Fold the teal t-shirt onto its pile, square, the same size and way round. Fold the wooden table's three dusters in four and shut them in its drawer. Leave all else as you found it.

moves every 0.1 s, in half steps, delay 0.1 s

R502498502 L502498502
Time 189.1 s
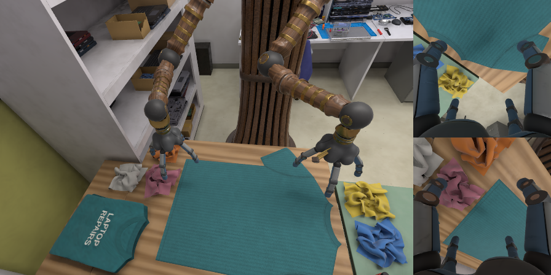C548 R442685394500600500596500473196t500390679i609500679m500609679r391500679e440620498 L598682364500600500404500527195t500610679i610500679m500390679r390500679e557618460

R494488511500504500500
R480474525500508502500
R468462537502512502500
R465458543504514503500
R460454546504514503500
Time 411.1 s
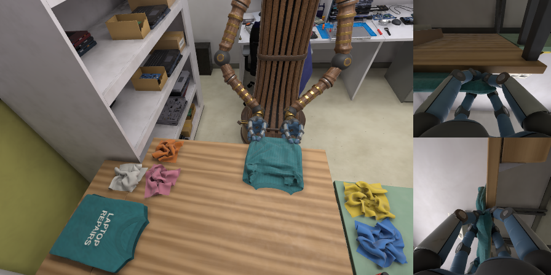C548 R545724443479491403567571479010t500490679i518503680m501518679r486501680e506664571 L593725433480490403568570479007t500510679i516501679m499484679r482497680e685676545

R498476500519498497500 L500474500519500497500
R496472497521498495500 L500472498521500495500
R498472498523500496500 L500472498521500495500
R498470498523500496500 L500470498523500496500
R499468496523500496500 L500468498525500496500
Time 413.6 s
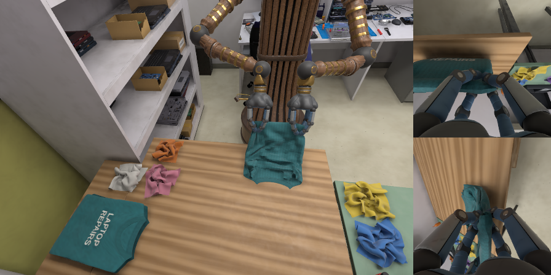C548 R543691434489582444581540543009t500490679i518504679m502518679r486501680e478615546 L591691424488582444582540542006t500511680i515501678m498484679r483497680e690653512

hold
R500496502 L502496502
R500488502e505490497 L502488502e499482494
R502476502e505478497 L502476502e499470494
R502466502e505468495 L504464501e498462498
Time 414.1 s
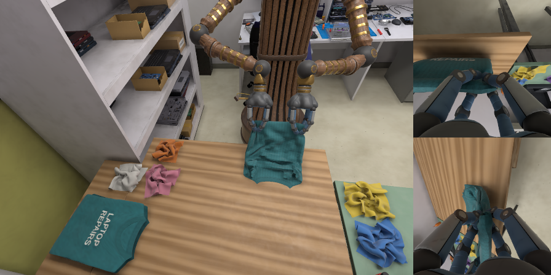C548 R542690434489582444581540542009t500490679i518504679m502518679r486501680e478614546 L591690424488582444582540542006t500511680i515501678m498484679r483497680e690652512

R501456504e505460495 L504456503e496458497
R502446502e503454494 L502448502e497452493
R500450502e503456494 L502450502e495454493
R500458502e505460495 L502456500e495458495
R502460502e505462497 L502460500e496458497
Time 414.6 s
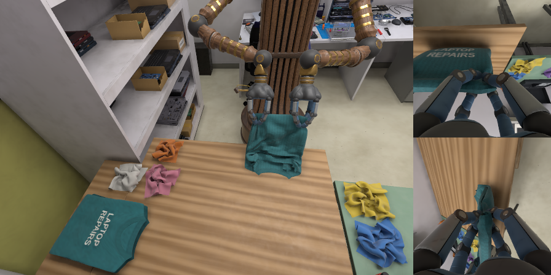C548 R542677434488582444581540542009t500490679i518504679m502518679r486501680e477602546 L591677424488582444582540542006t500511680i515501678m498484679r483497680e690640511

R502458502e505462497 L502458502e496456497
R502456502e505460497 L502456502e496456497
R502456502e505458495 L502456502e497456495
R502456502e505460495 L504456503e497456495
R500456502e505460497 L504456503e497456495
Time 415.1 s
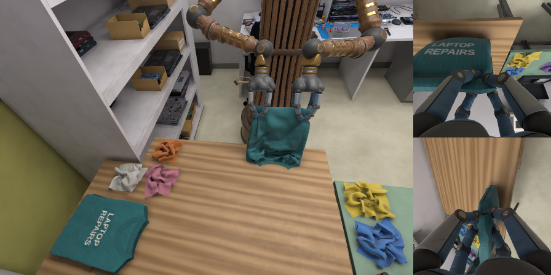C548 R543666434489582444581540542009t500490679i518504679m502518679r486501680e477591546 L591666424488582444582540542006t500511680i515501678m498484679r483497680e690629511

R500456502e505460497 L502458502e496456497
R502458502e505460495 L502460502e496456497
R502458502e505460495 L502458502e496456497
R502456502e505460495 L502456502e497456495
R502458502e505460495 L502458502e497458495
